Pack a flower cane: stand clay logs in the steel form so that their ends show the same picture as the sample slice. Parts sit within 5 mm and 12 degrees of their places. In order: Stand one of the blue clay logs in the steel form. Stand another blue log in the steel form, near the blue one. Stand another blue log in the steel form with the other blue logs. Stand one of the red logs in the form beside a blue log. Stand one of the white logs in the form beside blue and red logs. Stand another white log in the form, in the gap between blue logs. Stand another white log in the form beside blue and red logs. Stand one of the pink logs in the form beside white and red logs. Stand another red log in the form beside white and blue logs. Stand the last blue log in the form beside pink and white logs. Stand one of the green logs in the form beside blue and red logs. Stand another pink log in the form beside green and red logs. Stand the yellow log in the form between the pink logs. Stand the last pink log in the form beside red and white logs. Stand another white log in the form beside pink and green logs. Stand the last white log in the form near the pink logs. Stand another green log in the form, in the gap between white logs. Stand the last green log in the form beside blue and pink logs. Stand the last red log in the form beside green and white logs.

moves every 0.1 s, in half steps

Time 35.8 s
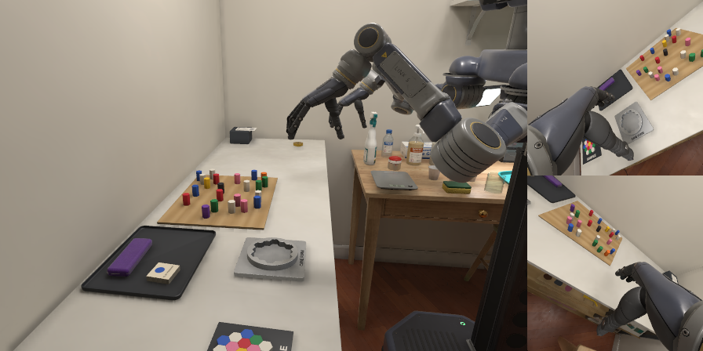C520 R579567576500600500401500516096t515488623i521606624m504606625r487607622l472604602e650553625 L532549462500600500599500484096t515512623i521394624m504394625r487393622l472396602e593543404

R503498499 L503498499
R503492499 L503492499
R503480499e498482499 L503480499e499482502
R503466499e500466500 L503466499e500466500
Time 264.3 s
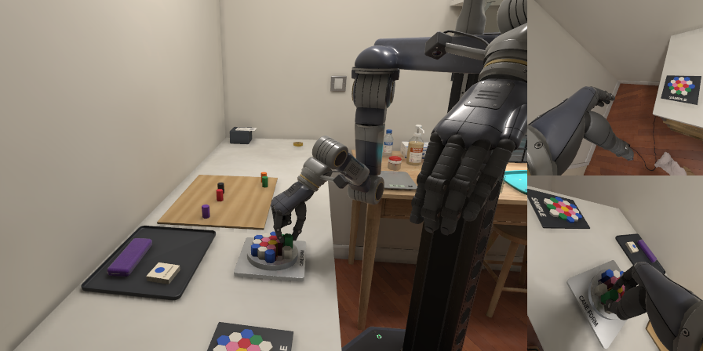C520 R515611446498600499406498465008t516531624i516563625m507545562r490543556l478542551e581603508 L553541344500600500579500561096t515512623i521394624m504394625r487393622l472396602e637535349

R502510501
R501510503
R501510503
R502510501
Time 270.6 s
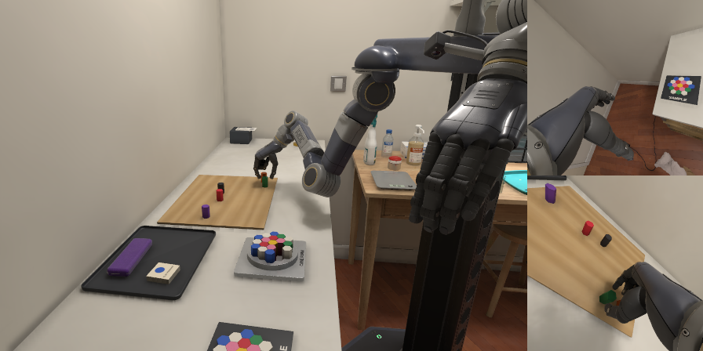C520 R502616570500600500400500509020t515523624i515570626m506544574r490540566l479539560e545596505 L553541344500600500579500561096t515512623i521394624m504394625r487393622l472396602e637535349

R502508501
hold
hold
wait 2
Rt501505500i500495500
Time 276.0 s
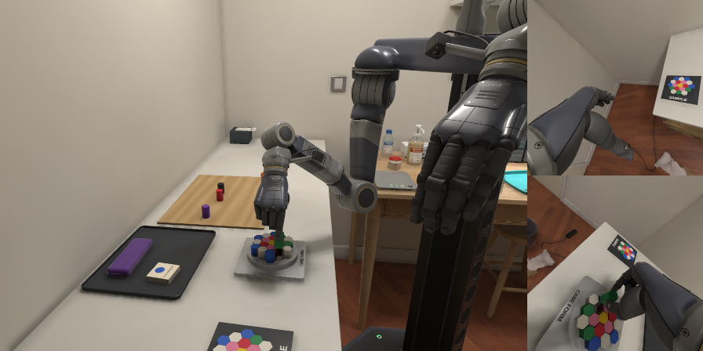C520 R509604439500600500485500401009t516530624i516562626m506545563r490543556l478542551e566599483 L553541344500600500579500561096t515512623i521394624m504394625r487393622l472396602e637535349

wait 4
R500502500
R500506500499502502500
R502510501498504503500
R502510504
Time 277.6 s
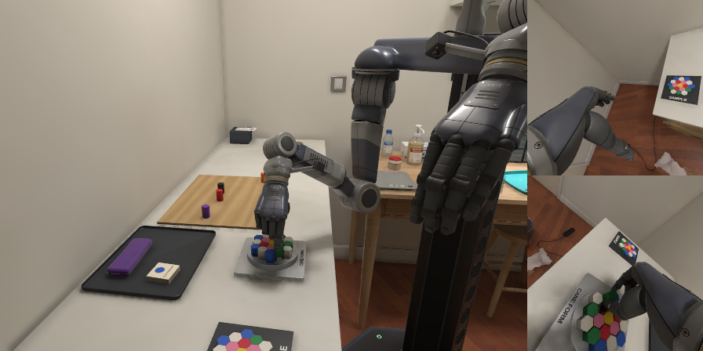C520 R509610438499600499484499401009t516530624i516562626m506545563r490543556l478542551e570601487 L553541344500600500579500561096t515512623i521394624m504394625r487393622l472396602e637535349

R501510503
R501508503
R502510501
R502510501
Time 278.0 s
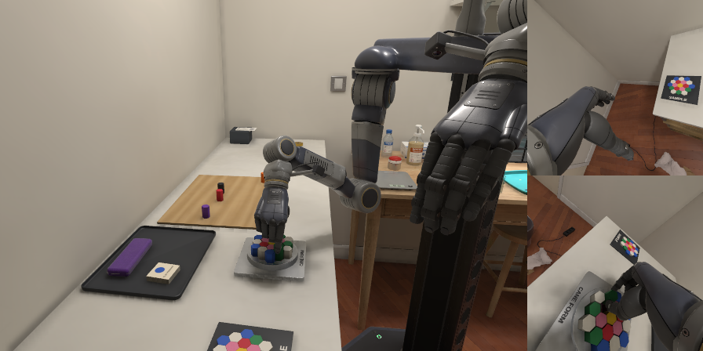C520 R508613438498600499484499401009t516530624i516562626m506545563r490543556l478542551e571601489 L553541344500600500579500561096t515512623i521394624m504394625r487393622l472396602e637535349

R501510503
R501510503
R502510501
R502508501
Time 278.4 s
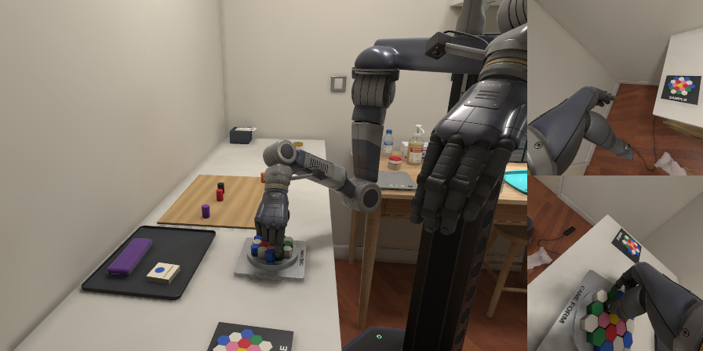C520 R509615438499600499484499401009t516530624i516562626m506545563r490543556l478542551e572602490 L553541344500600500579500561096t515512623i521394624m504394625r487393622l472396602e637535349

R502506501
hold
hold
Rt502511497i501489496
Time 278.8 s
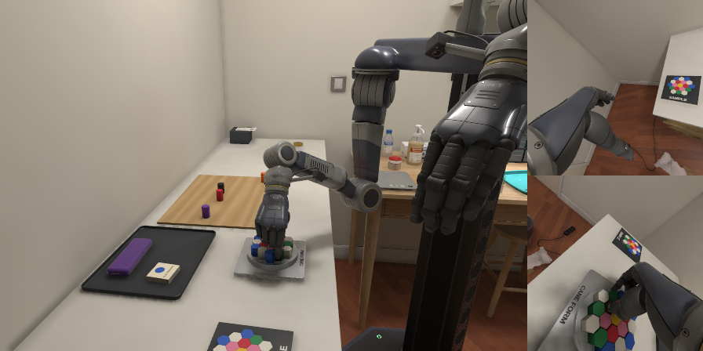C520 R509616438498600499484499401009t516530624i516562626m506545563r490543556l478542551e572602490 L553541344500600500579500561096t515512623i521394624m504394625r487393622l472396602e637535349

Rt501505499i501495499
Rt500499500i500501500
Rt499498500i500502500
Rt500497500i500503500
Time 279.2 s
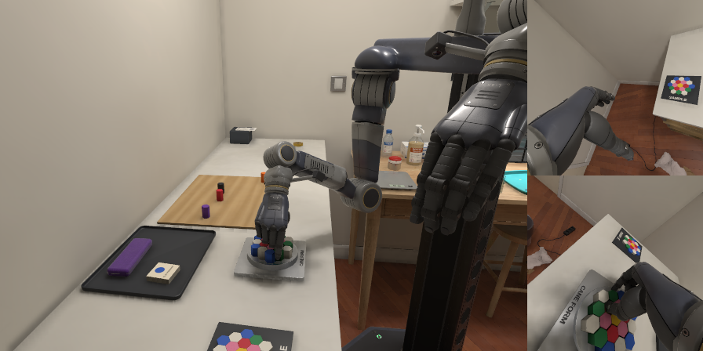C520 R509616438498600499484499401012t515528624i516564626m506545563r490543556l478542551e572602490 L553541344500600500579500561096t515512623i521394624m504394625r487393622l472396602e637535349

Rt500496500i500503500
Rt500496500i500505500m500500502r500499502l500499501
Rt500498500m500498507r500500504l501498505
Rm500498507r500499505l500498504
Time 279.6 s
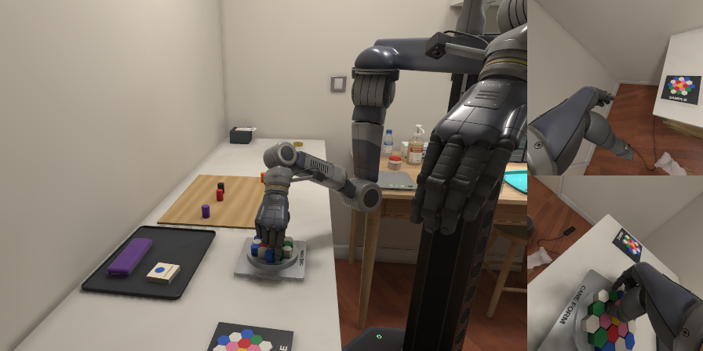C520 R509616438498600499484499401018t515524624i516569626m506544567r490543559l478540553e572602490 L553541344500600500579500561096t515512623i521394624m504394625r487393622l472396602e637535349

Rm500499507r500499503l501498504
Ri499500500m500500502r500497504l501499504
R501486503m500500502l501500504
R501468503m500500502r500499503
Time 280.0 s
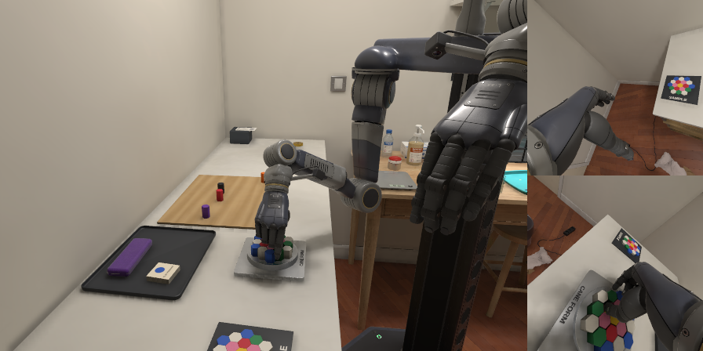C520 R509614438498600499484499401018t515524624i515570626m506543572r490540564l479539558e572602490 L553541344500600500579500561096t515512623i521394624m504394625r487393622l472396602e637535349

R495452511500506500500r500500502
R488446526500514500500m500500502l500500501
R479460546500524500500r500500501e491494485
R473484563500532500500
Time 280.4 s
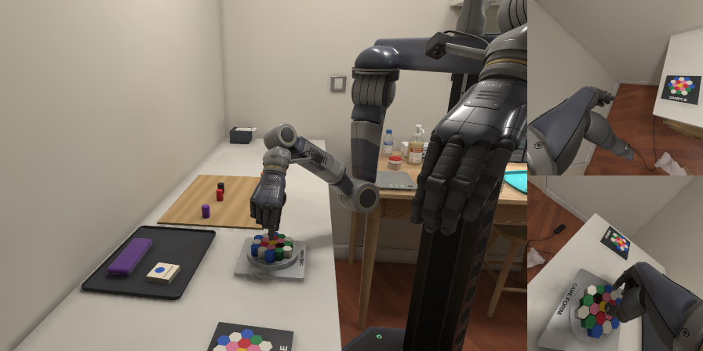C520 R505605445498600499470499405017t515524624i515570626m507543574r490540565l479539559e569600486 L553541344500600500579500561096t515512623i521394624m504394625r487393622l472396602e637535349

R471498569500534500500
R470500567500534500500
R471500562501534498500
R472500561501534498500
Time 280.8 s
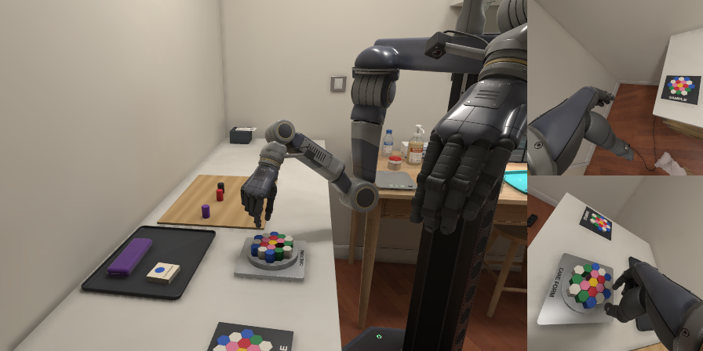C520 R498605460499600500446499416017t515524624i515570626m507543574r490540565l479539560e569601489 L553541344500600500579500561096t515512623i521394624m504394625r487393622l472396602e637535349

R475500560500534500500
R476498558502534501500
R474498557500534500500
R475500556500534500500
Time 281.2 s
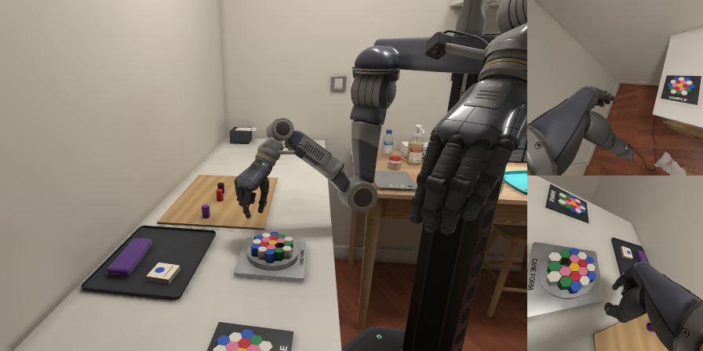C520 R493605472499600500426499432017t515524624i515570626m507543574r490540565l479539560e569601490 L553541344500600500579500561096t515512623i521394624m504394625r487393622l472396602e637535349

R476500554500536500500
R478500552500534500500
R476498554502534501500
R476498554500534500500
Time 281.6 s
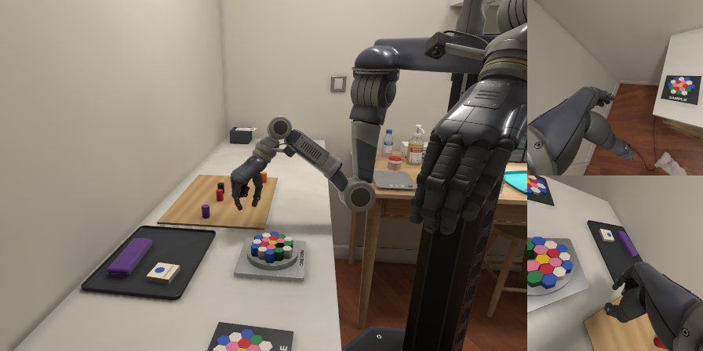C520 R487605484499600500411499454017t515524624i515570626m507543574r490540565l479539560e569601491 L553541344500600500579500561096t515512623i521394624m504394625r487393622l472396602e637535349

R478500552500534500500e490496486
R478500552500534500500
R478500552500534500500
R476498554502536501500
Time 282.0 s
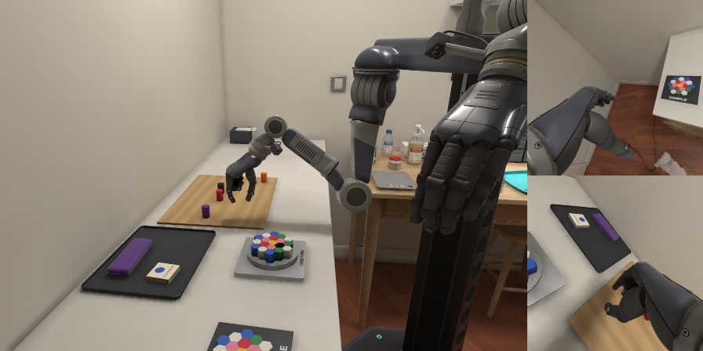C520 R482605495500600500402500479017t515524624i515570626m507543574r490540565l479539560e566600488 L553541344500600500579500561096t515512623i521394624m504394625r487393622l472396602e637535349

R476498554502534501500
R476500554500534500500
R476500554500534500500
R475498556500534500500
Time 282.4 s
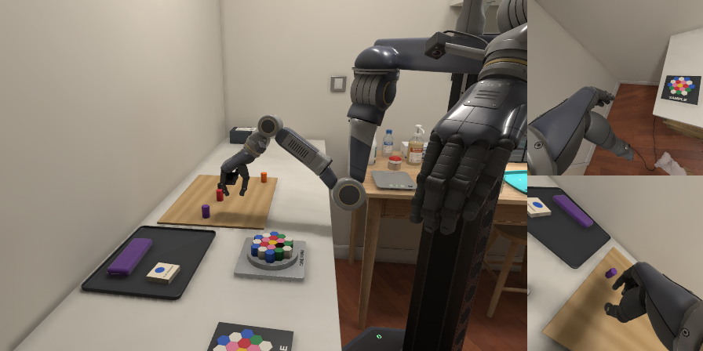C520 R476605507500600500400500506017t515524624i515570626m507543574r490540565l479539560e561599486 L553541344500600500579500561096t515512623i521394624m504394625r487393622l472396602e637535349

R474498557500534500500
R476500558500534500500
R475500560502534501500
R474498562502536501500
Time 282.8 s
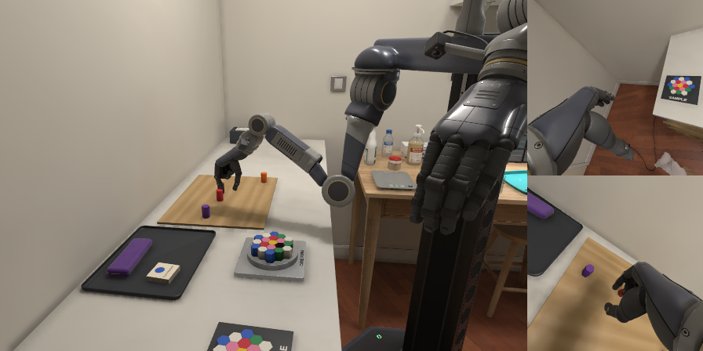C520 R470605520500600500405500532017t515524624i515570626m507543574r490540565l479539560e554596484 L553541344500600500579500561096t515512623i521394624m504394625r487393622l472396602e637535349

R470498564500536500500
R470500567500534500500
R473502563502530501500
R474508557502528501500
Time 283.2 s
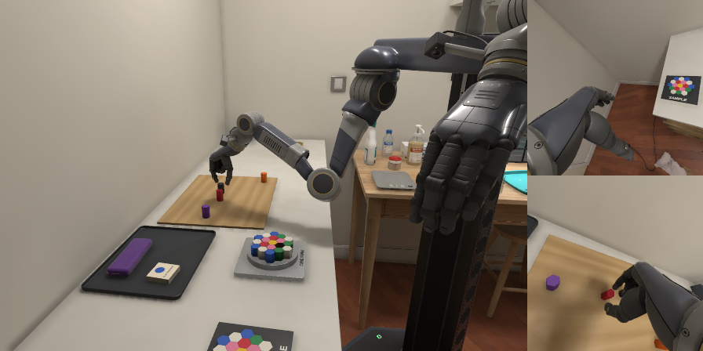C520 R463605534500600500416500554017t515524624i515570626m507543574r490540565l479539560e544591483 L553541344500600500579500561096t515512623i521394624m504394625r487393622l472396602e637535349

R482516541500520500500e478486500
R493522522e496496499
R499518509501502503500
hold
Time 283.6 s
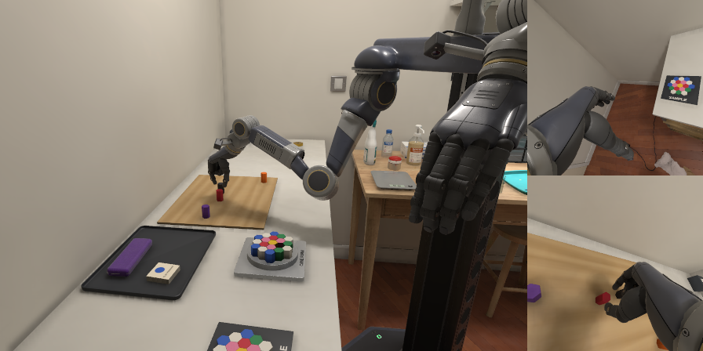C520 R461609538500600500420500560017t515524624i515570626m507543574r490540565l479539560e541590484 L553541344500600500579500561096t515512623i521394624m504394625r487393622l472396602e637535349

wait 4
R503498499
hold
R503498499
hold
